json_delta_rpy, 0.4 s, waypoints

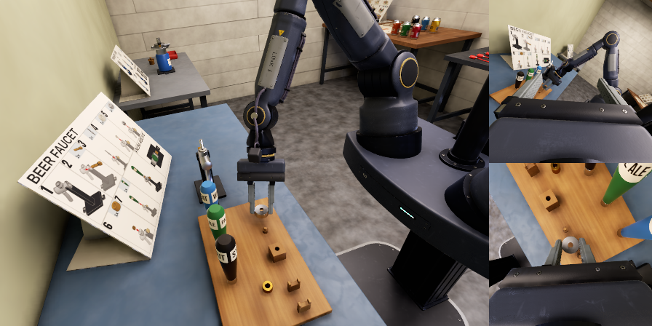R 461 -91 854, 19 41 -89, 91 -42 0, 33. L 321 233 1192, 32 -95 -7, -84 -31 44, 110. Base. Camera 610 324 1320, -21 -78 -59, -95 31 -7

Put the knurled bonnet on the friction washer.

{"right": {"position": {"x": 46.7, "y": -102.5, "z": 114.1}, "rotation": {"roll": 0.0, "pitch": 0.1, "yaw": -15.2}, "grip": 0.00}, "left": {"position": {"x": 0.1, "y": 0.1, "z": -0.1}}, "base": {"forward": 0.1, "left": 0.0, "turn_left": 0.0}}
